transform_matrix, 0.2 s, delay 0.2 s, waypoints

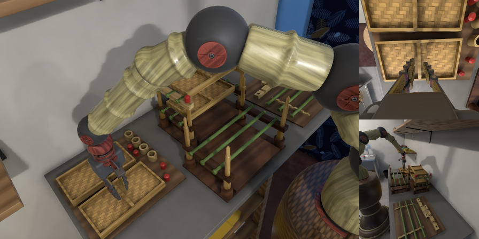R 584 385 69, 0 0 -100, 4 -100 0, 25. Base. Camera 25 516 811, 60 -44 -67, -66 -74 -10
matrix: 0.999 0.043 0.000 0.584 0.043 -0.999 -0.002 0.385 0.000 0.002 -1.000 0.069; gripper: 0.025
base: 0.000 0.000 0.000

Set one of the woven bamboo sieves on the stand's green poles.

matrix: 0.999 0.040 0.001 0.584 0.040 -0.999 -0.001 0.384 0.001 0.001 -1.000 0.069
